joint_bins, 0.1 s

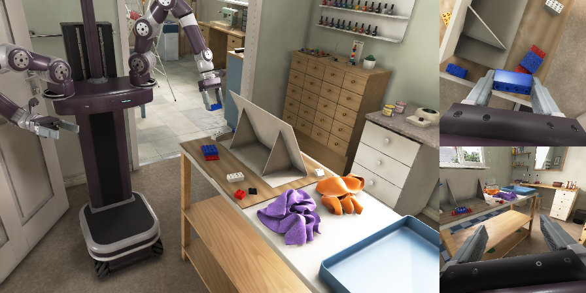R joints 63 62 8 144 -99 -79 135, 312 -206 991, 76 65 -7, 65 -73 21, 94. L joints 47 12 15 125 60 16 86, 346 420 1007, 39 8 -92, 17 -98 -1, 63. Torso joints 733. Base. Camera 1502 -281 1549, -73 47 -49, 52 86 5

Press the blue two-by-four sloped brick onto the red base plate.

128 128 128 128 128 128 128 255 117 142 124 123 120 124 135 143 128 128 128 128
